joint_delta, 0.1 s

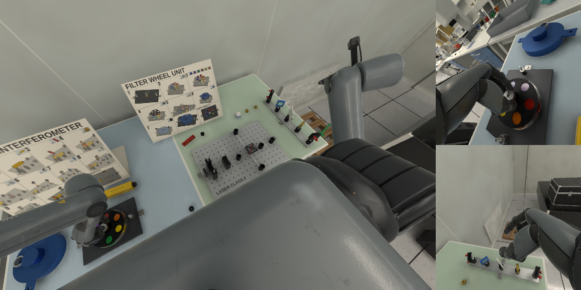R joints -24 28 45 134 17 -83 86, 337 -624 319, 64 -5 -77, -9 -100 -1, 19, tips 17 22 123, 26 71 125, 6 44 75, -13 40 66. L joints 60 81 -104 132 73 -88 -157, 309 343 61, 0 0 -100, 70 -72 0, 22, tips 17 -27 123, 25 -64 124, 6 -65 125, -13 -42 57. Torso joints 794. Base. Head -28 60. Camera 109 -32 671, 44 -23 -87, -47 -88 0

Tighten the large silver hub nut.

R500500500500500500500501t500500500i500500500m500500500r500500500 L497501478524426489451485t500488497i500505499m500505498r500499500 B500500500
